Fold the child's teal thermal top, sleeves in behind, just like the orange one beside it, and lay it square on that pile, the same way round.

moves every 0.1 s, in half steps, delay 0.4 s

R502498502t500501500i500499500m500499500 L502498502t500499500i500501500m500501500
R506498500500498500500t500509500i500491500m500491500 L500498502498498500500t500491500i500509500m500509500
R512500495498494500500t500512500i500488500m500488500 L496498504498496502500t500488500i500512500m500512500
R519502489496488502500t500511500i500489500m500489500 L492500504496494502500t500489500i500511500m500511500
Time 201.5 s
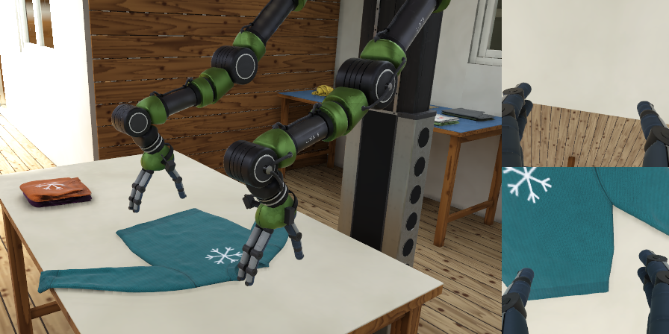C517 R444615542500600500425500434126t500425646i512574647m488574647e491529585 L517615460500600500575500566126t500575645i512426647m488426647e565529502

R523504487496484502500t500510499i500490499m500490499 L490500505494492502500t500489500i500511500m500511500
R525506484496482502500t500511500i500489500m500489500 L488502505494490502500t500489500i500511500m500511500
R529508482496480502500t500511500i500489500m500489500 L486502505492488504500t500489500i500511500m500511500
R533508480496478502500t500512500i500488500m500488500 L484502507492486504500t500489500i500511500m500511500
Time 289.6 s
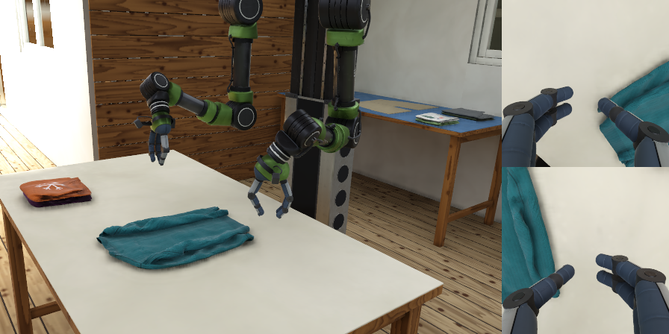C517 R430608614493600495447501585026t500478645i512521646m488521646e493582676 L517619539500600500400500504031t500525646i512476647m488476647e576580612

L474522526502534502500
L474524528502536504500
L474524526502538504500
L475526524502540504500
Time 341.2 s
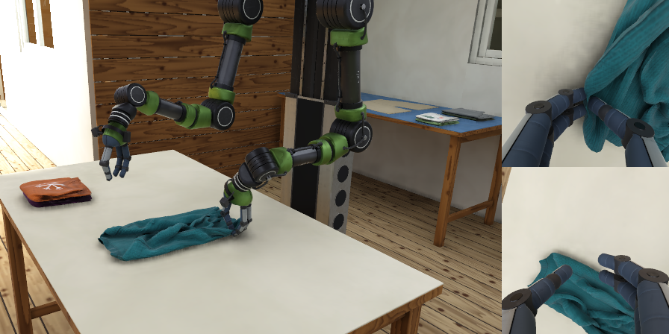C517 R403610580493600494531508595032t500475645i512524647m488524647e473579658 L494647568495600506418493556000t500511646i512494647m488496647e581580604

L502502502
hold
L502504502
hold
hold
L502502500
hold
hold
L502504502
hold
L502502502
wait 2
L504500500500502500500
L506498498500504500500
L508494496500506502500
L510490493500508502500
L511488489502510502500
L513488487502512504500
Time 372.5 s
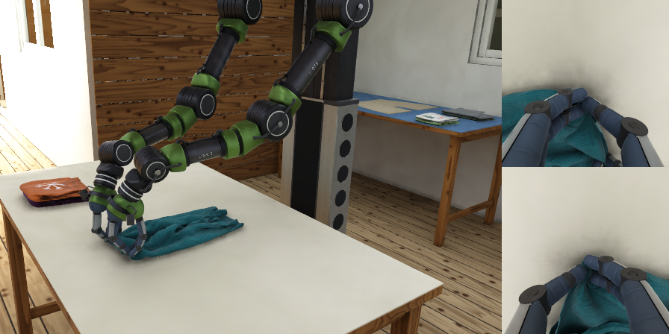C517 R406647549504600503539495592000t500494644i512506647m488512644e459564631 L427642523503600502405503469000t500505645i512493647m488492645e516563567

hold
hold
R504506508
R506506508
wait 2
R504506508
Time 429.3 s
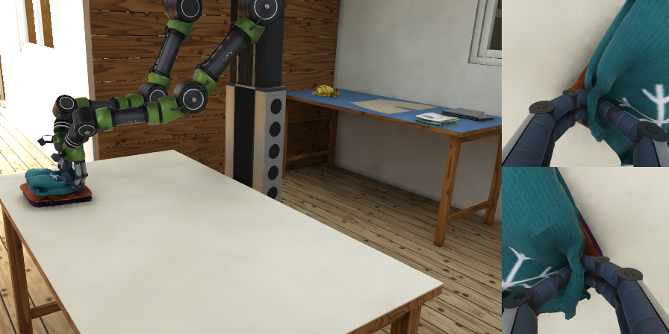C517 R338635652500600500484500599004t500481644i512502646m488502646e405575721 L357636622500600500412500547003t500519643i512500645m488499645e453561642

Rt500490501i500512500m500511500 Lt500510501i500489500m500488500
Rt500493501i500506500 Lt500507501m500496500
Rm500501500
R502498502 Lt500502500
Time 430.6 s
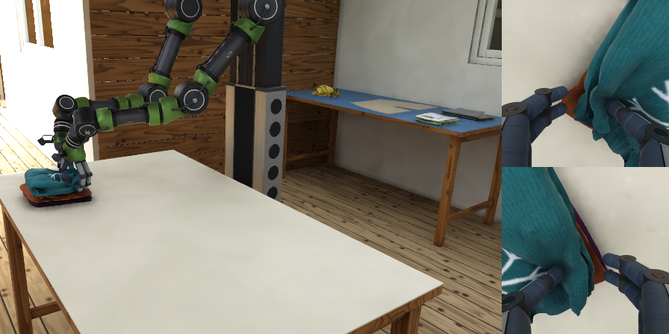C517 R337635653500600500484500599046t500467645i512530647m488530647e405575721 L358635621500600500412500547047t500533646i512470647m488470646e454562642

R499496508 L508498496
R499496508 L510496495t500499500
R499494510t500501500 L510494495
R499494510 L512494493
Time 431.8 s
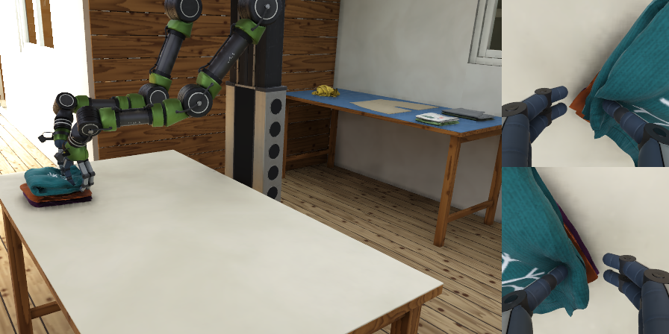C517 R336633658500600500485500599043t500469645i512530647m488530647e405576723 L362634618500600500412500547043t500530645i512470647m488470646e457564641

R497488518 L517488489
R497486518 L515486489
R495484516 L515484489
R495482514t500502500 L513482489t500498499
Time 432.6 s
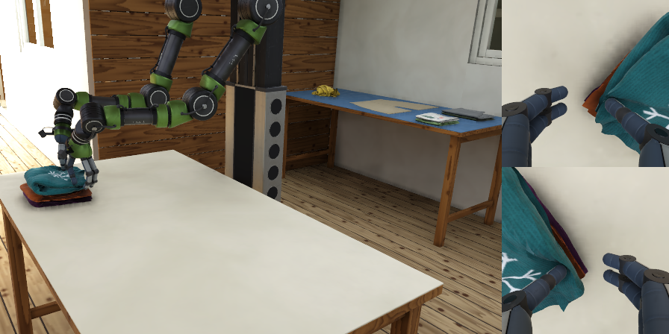C517 R334630663500600500484500599046t500467646i512530647m488530647e406576725 L366630615500600500412500547047t500534646i512470647m488470646e461567641

R491464509t500508498 L507466486t500492499
R490462507t500510498 L505464484t500491499
R492462506t500512498 L505464484t500490499
R490462507t500513498 L503464486t500488499
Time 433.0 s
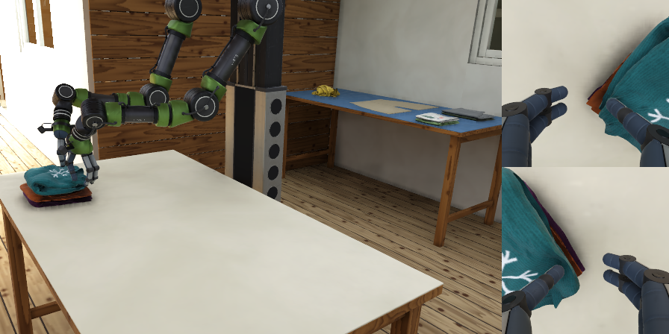C517 R333626664500600500484500599048t500464646i512530647m488530647e405576725 L367626613500600500412500548048t500535646i512470647m488470646e462567640

R490462505500506502500t500515498 L501464486498492500500t500487499
R492462499498512502500t500501500 L494462492498488504500t500499500
R490464495496516504500t500495501 L490462493496484504500t500504500
R486464493496518504500 L488464493496482504500t500506500
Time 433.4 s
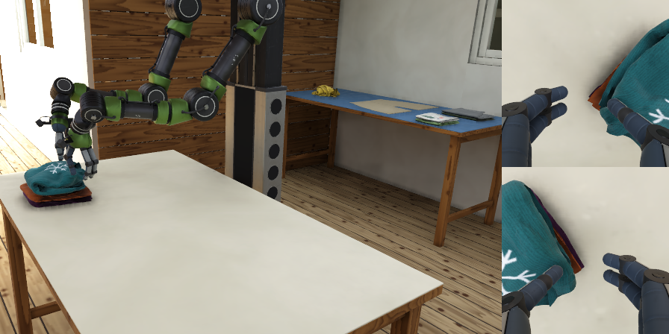C517 R331620665500600500484500599042t500471645i512530647m488530647e403575725 L367620611500600500412500548042t500529645i512470647m488470646e462566639

R481464489496516504500 L484464493496482504500
R481466487496516504500t500498500 L481466491496482506500
R479468485496516504500 L479466491498484506500
R479468483494514504500 L479468489498484504500
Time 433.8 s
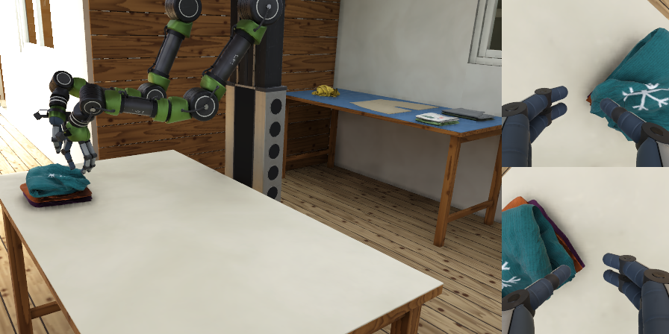C517 R329614664498600498492502600042t500471645i512530647m488530647e403575725 L366614609498600498409499540042t500529645i512470647m488470646e461566639

R479470483496514504500 L479470491498486504500
R481472483496512502500 L479472491496486504500
R481474483496512502500 L482474493496488504500
R481476485496510502500 L480474493498488504500
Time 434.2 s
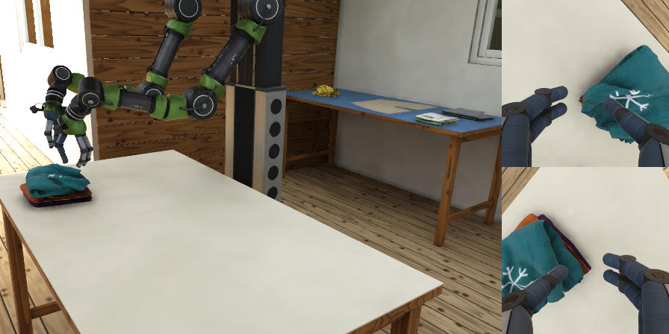C517 R325608662496600496501504600043t500469645i512530647m488530647e401574723 L362609608495600497405497531044t500531645i512470647m488470646e460565639

R483478485498510504500 L482476495498490504500
R485480487498508504500 L484480495498490502500
R487480487498508502500 L486482495498492502500
R489482489498508502500 L486484495498492502500
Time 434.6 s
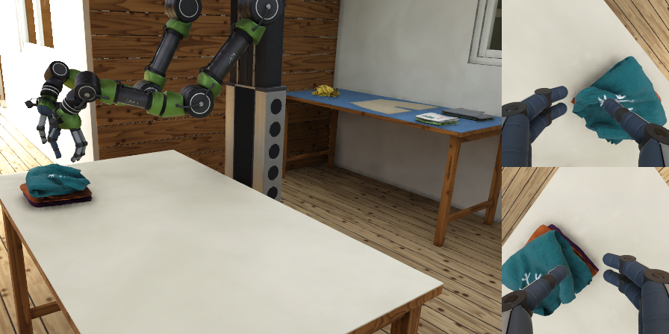C517 R321604659494600494508506599043t500469645i512530647m488530647e398573722 L358604606493600494403495524044t500531645i512470647m488470646e457564639

R494488492 L492488497
hold
R500496500 L502496500
hold
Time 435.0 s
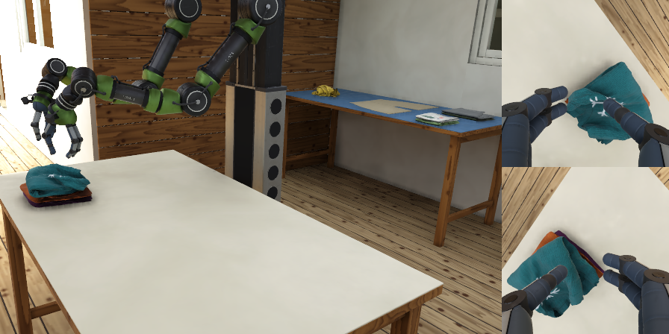C517 R318601657493600494513507599043t500469645i512530647m488530647e396571720 L355601605493599493402494519044t500531645i512470647m488470646e455562639

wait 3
R514498495500498500500t500498500i500502500m500502500
R523498491
R537500484500496498500
R545502481502496498500
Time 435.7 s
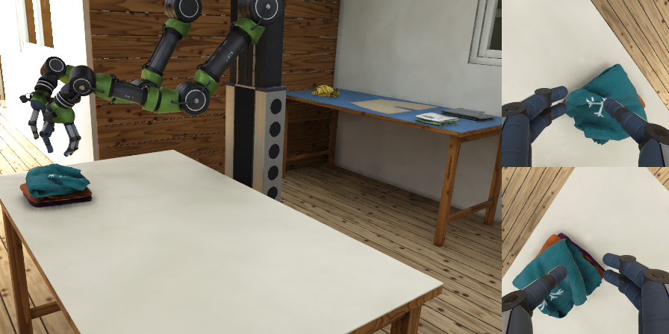C517 R318601656492599494514507599043t500469645i512530647m488530647e396571720 L354601605492599493402494518044t500531645i512470647m488470646e454562639

R553504477502496498500
R557504474502496498500
R559506474502494498500
R561510474504494496500
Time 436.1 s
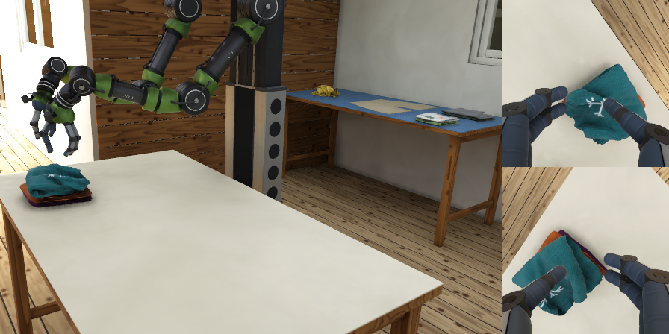C517 R321601655493600494513507599047t500467645i512531647m488531647e398572720 L354601605492599493402494518044t500531645i512470647m488470646e454562639

R559512474504494496500
R557516474504494496500
R553518479504492496500
R547518481504492496500
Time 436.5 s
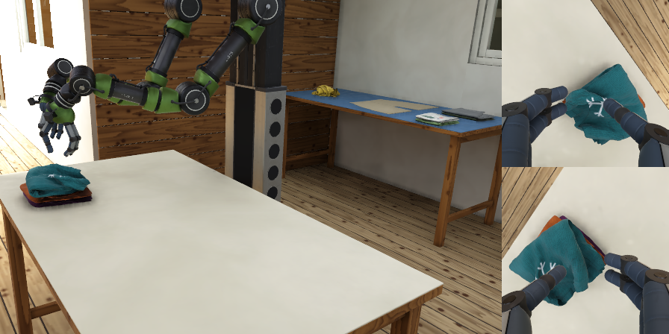C517 R330602650494600495510506599047t500467645i512532647m488531647e403574719 L354601605492599493402494518044t500531645i512470647m488470646e454562639

R541520483
R537522486502496498500
R531526488502496498500
R527526490502496498500
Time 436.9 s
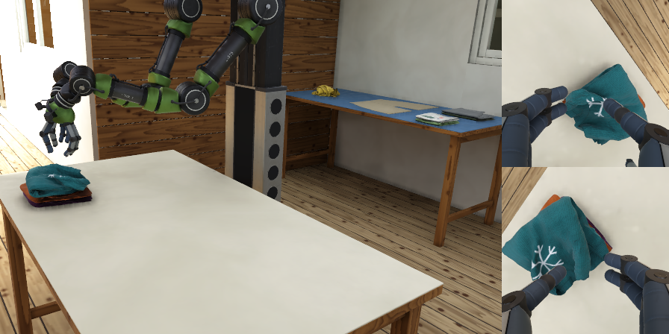C517 R338604647496600497507504600047t500467645i512532647m488531647e405575719 L354601605492599493402494518044t500531645i512470647m488470646e454562639

R522526493502496498500
R518524495502498498500
R514520497502498498500
R510518497
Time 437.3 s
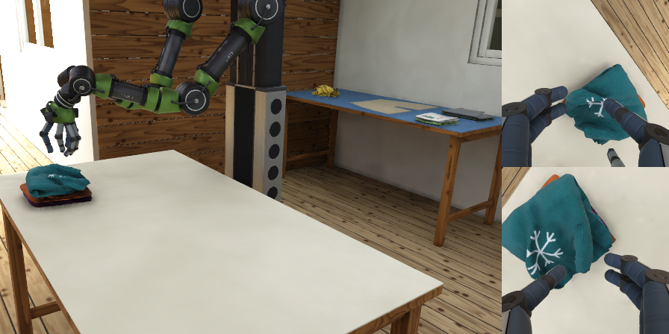C517 R345609644498600498503502600047t500467645i512532647m488531647e409576719 L354601605492599493402494518044t500531645i512470647m488470646e454562639

hold
hold
hold
hold
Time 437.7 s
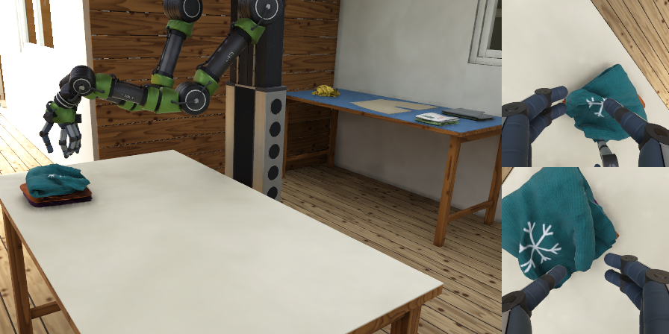C517 R348613643500600500502500600047t500467645i512532647m488531647e410576719 L354601605492599493402494518044t500531645i512470647m488470646e454562639

hold
hold
R502498502
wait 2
R500504500
R500508500
R500516500
R502520500
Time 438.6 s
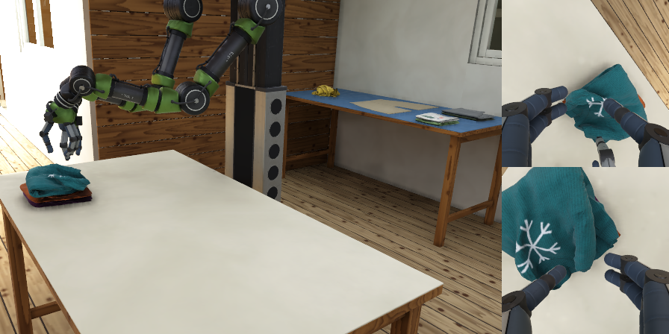C517 R348614643500600500502500600047t500467645i512532647m488531647e410576719 L354601605492599493402494518044t500531645i512470647m488470646e454562639

R502526498
R502528498
R502532498
R502534498
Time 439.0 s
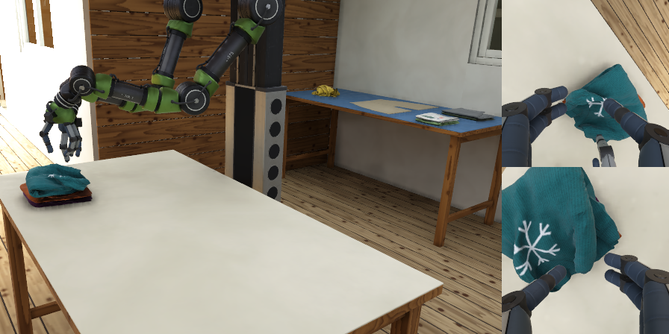C517 R348617643500600500502500600047t500467645i512532647m488531647e410576719 L354601605492599493402494518044t500531645i512470647m488470646e454562639

R500534496
R500532496
R500528498
R502524498
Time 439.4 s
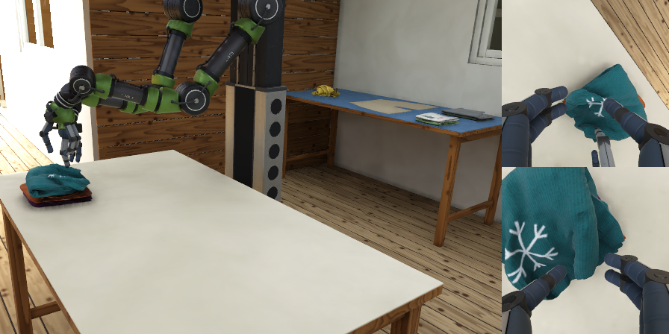C517 R347621642500600500502500600047t500467645i512532647m488531647e410576719 L354601605492599493402494518044t500531645i512470647m488470646e454562639

R502520498
R502516498
R502510500
hold
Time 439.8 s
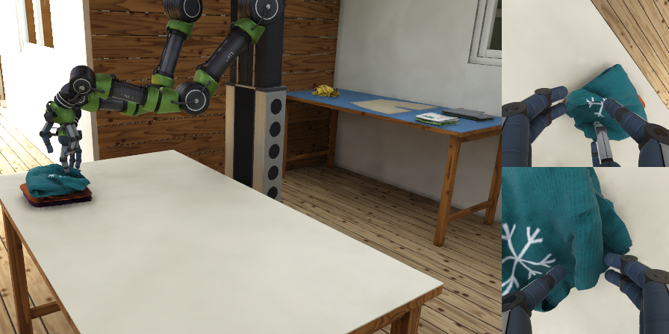C517 R347627641500600500502500600047t500467645i512532647m488531647e410576719 L354601605492599493402494518044t500531645i512470647m488470646e454562639

hold
hold
Rt500504500i500496500m500496500
Rt500505500i500495500m500495500
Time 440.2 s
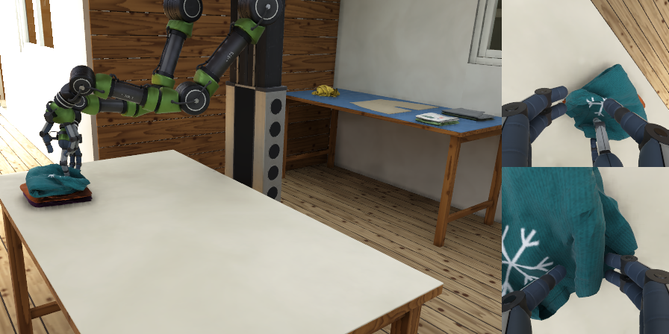C517 R347630641500600500502500600047t500467645i512532647m488531647e410576719 L354601605492599493402494518044t500531645i512470647m488470646e454562639

R502498500t500505500i500495500m500495500
Rt500505500i500495500m500495500
Rt500505500i500495500m500495500
Rt500505500i500495500m500495500
Rt500505500i500495500m500495500
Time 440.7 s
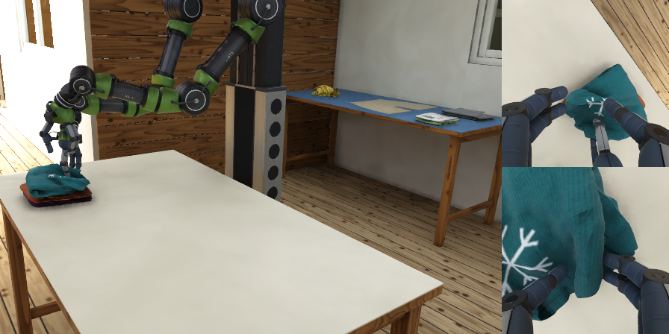C517 R347630641500600500502500600039t500471645i512528646m488527647e410576719 L354601605492599493402494518044t500531645i512470647m488470646e454562639

Rt500505500i500495500m500495500
Rt500505500i500495500m500495500
Rt500505500i500495500m500495500
Rt500505500i500495500m500495500
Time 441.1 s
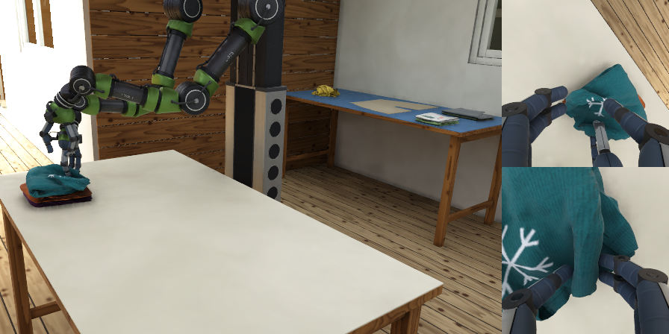C517 R347630641500600500502500600027t500477645i512522646m488522647e410576719 L354601605492599493402494518044t500531645i512470647m488470646e454562639

Rt500505500i500495500m500495500
Rt500505500i500495500m500495500
Rt500505500i500495500m500495500
Rt500505500i500495500m500495500
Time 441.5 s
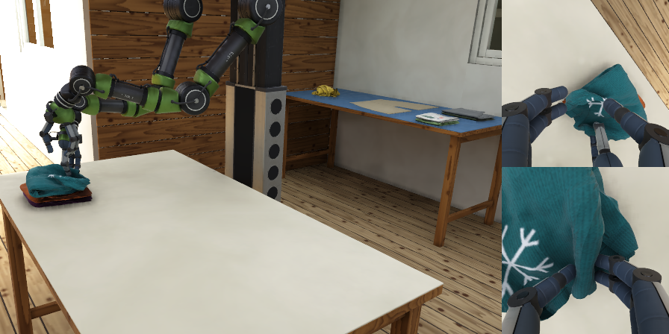C517 R347630641500600500502500600016t500483645i512516647m488516647e410576719 L354601605492599493402494518044t500531645i512470647m488470646e454562639

Rt500505500i500495500m500494500
Rt500505500i500494500m500494500
Rt500506500i500494500m500494500
Rt500503499i500493499m500492499
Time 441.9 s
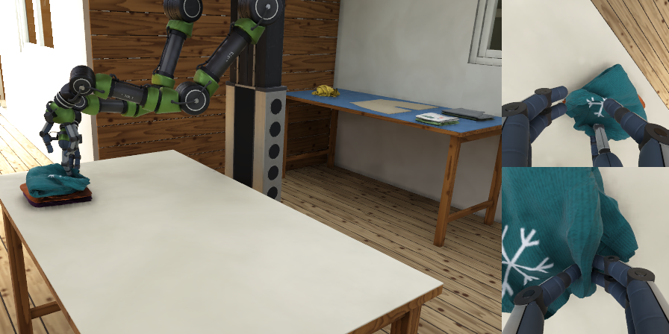C517 R347630641500600500502500600005t500489646i512511647m488511647e410576719 L354601605492599493402494518044t500531645i512470647m488470646e454562639

Rt500502499i500492499m500491499
Rt500505498i500495498m500495498
Rt500515493i500490495m500489494
Rt500525488i500483491m500483490
Rt500530483i500478488m500477487
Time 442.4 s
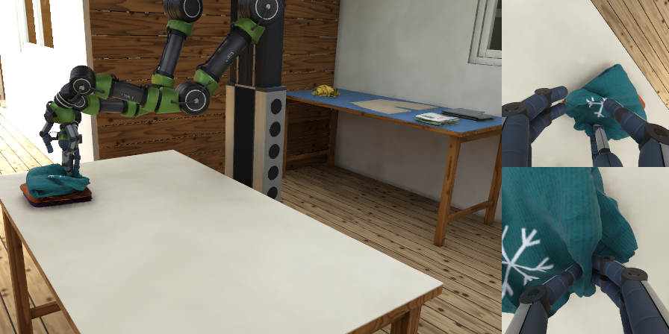C517 R347630641500600500502500600002t500489647i512508648m488508649e410576719 L354601605492599493402494518044t500531645i512470647m488470646e454562639

Rm500477488
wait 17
R502496502500498500500
R500494504498496498500
R500490506498494498500
R499488508496492496500
R499486510496492496500
R497486510494490496500
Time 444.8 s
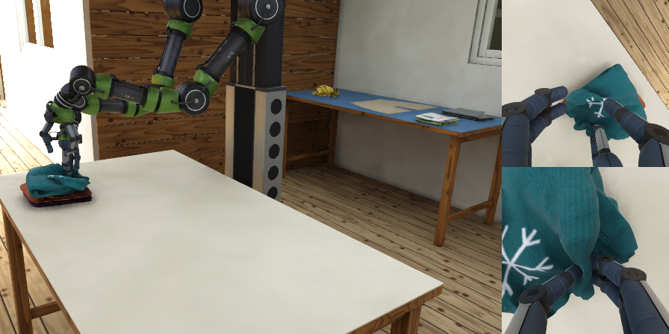C517 R347630641500600500501500600000t500490647i512507648m488508648e410576719 L354601605492599493402494518044t500531645i512470647m488470646e454562639

R497488512494488494500
R495488514494486494500
R495490514494486494500
R493492516492484495500
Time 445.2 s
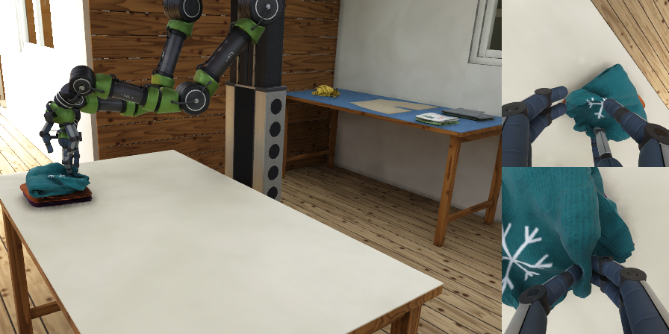C517 R347628642502600498497502600000t500490647i512507647m488508648e409576720 L354601605492599493402494518044t500531645i512470647m488470646e454562639

R491494519490482493500
R489496523488478493500
R487498523486476493500
R488498525486474493500i500479489
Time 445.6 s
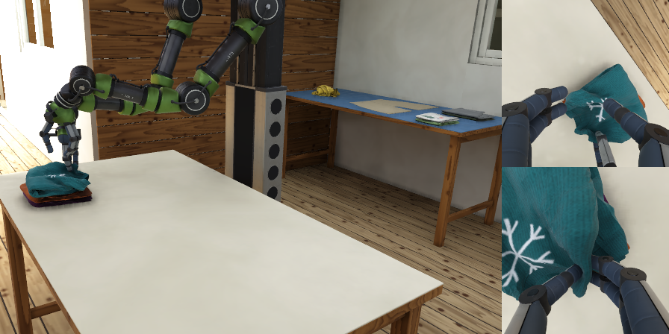C517 R346626644505600494490506599000t500490647i512507647m488508648e408576720 L354601605492599493402494518044t500531645i512470647m488470646e454562639

R488500525485474491500
R487498523485474491500
R489498519486478493500
R489498517486482495500
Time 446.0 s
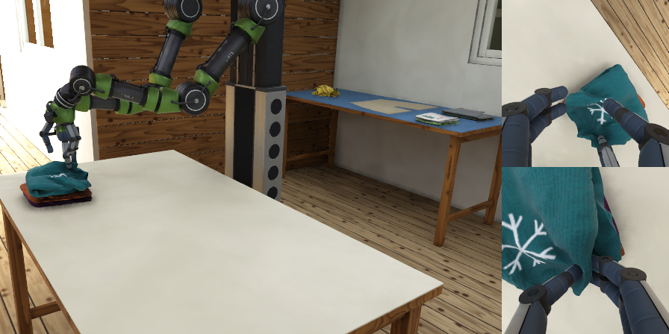C517 R344626647510599488479513597000t500490647i512507647m488507648e405575722 L354601605492599493402494518044t500531645i512470647m488470646e454562639

R493500516488486495500t500528484
R493502514490488495500
R495504512490490495500
R495504510492490497500
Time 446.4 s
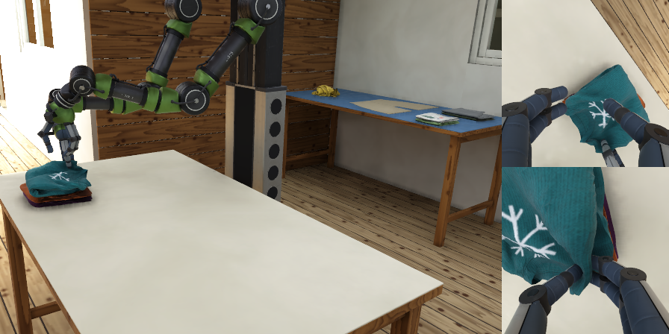C517 R342626651517597482466523591000t500490647i512507647m488507648e401574722 L354601605492599493402494518044t500531645i512470647m488470646e454562639

R497502508492490497500
R499502508492492499500
R498502506494494498500
R500502506496494498500
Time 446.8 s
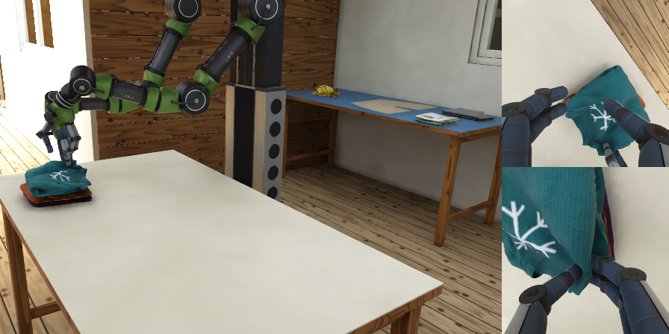C517 R340627654522595476459531586000t500490647i512507647m488507648e397572723 L354601605492599493402494518044t500531645i512470647m488470646e455562639

R500500502
hold
hold
hold
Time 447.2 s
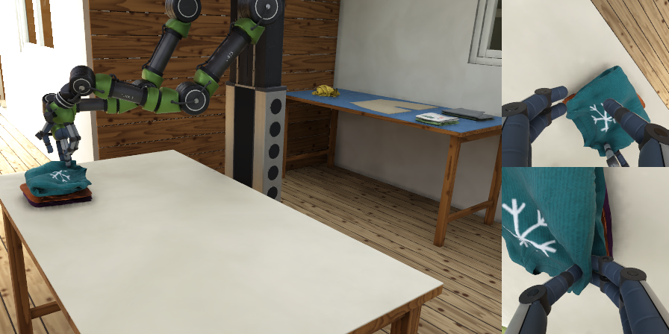C517 R339627655524593473456535583000t500490647i512507647m488507648e395571723 L354601605492599493402494518044t500531645i512470647m488470646e455562639

hold
hold
hold
R500498502498500500500
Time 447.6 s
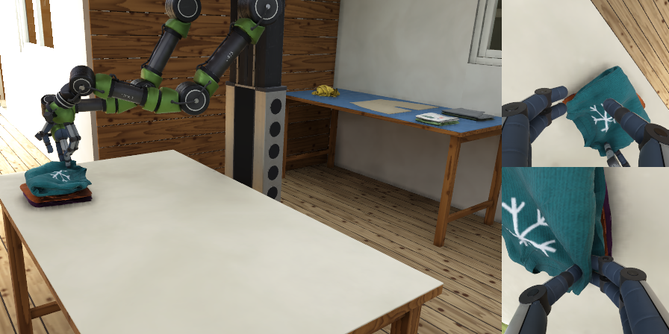C517 R339628655525593473455536582000t500490646i512507647m488507648e394571723 L354601605492599493402494518044t500531645i512470647m488470646e455562639

R498498502
R494498500496498498500
R492498500496498498500
R490500501494498496500
R490500501494498496500
R492502499494498496500
R492502497494498498500
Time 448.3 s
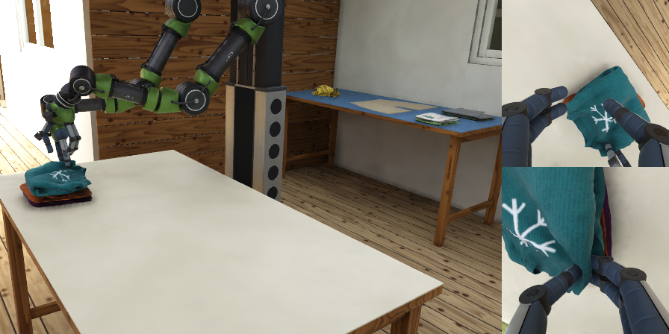C517 R338628655526592472455537581000t500490646i512507647m488507648e394571723 L354601605492599493402494518044t500531645i512470647m488470646e454562639

R492504497494498498500
R494508496494498496500
R494510496494498496500
R496510496
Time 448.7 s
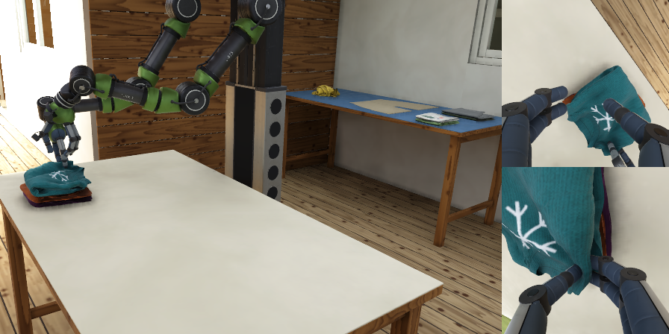C517 R336628655528591469455541579000t500490647i512507647m488507648e390569722 L354601605492599493402494518044t500531645i512470647m488470646e455562639

R498508498496498498500
R498506498
hold
hold
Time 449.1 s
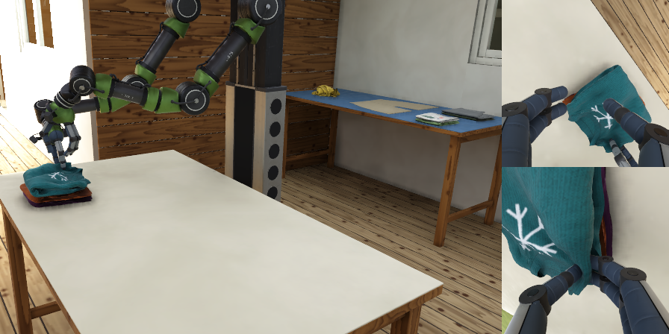C517 R335630654530589466455545577000t500490647i512506647m488507648e387567721 L354601605492599493402494518044t500531645i512470647m488470646e454562639

hold
hold
hold
hold
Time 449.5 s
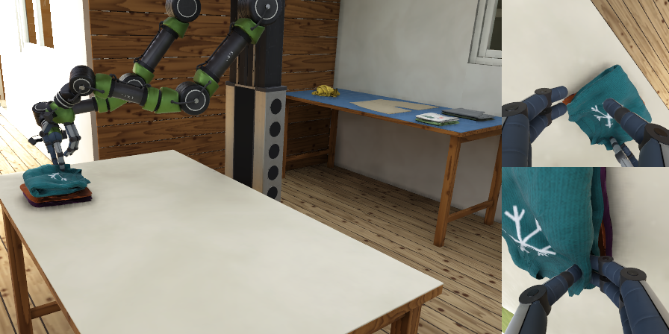C517 R334631654531588465454546576000t500490647i512506647m488507648e385565720 L354601605492599493402494518044t500531645i512470647m488470646e455562639

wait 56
Rt500525486i500482491m500480490
R502498502t500508494i500497496m500496496
Rt500487498i500516499m500515498
Rt500479499i500522499m500521499
Rt500475500i500525500m500524500
Rt500485500i500515500m500515500
Rt500495500i500506500m500507500
hold
hold
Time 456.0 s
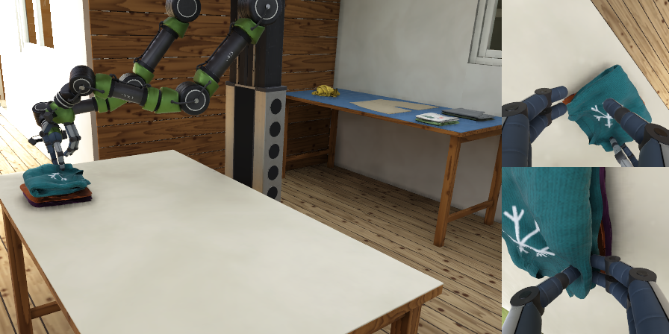C517 R334631654531588465454546576019t500481645i512517646m488517646e385565720 L354601605492599493402494518044t500531645i512470647m488470646e455562639

R502498502
R500498504
R500500506
R500498506
R500498504
R500498504
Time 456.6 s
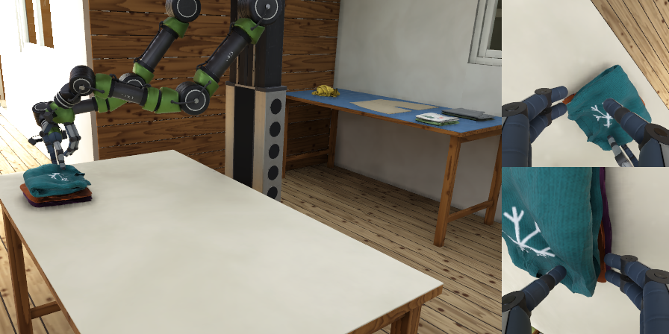C517 R334631654531588465454546576047t500467645i512531646m488531646e385565720 L354601605492599493402494518044t500531645i512470647m488470646e455562639

R500498504
R500498506
R500498506
R500498504
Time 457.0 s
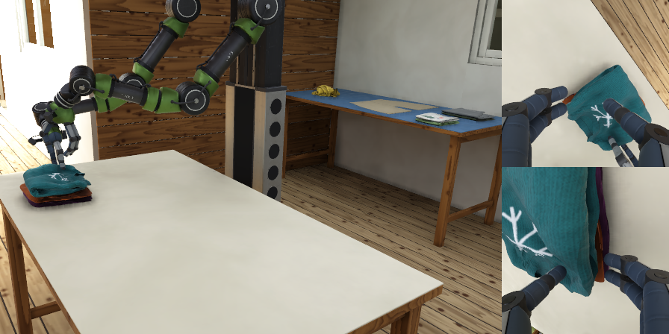C517 R333631655531588465454546576047t500468645i512531646m488531646e384565721 L354601605492599493402494518044t500531645i512470647m488470646e455562639

R500498504
R500498504
hold
R502496502
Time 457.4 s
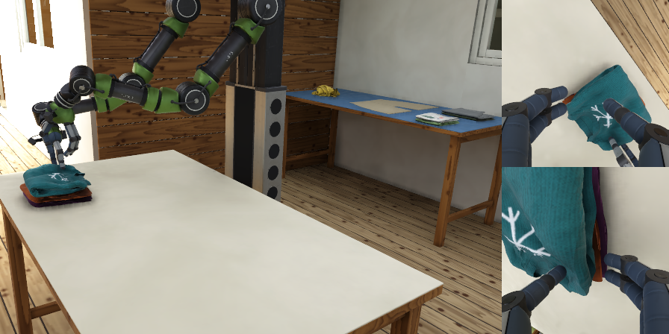C517 R333631656531588465454546576047t500468645i512531646m488531646e384565721 L354601605492599493402494518044t500531645i512470647m488470646e455562639

R502492500
R504488500
R504484500
R504480502
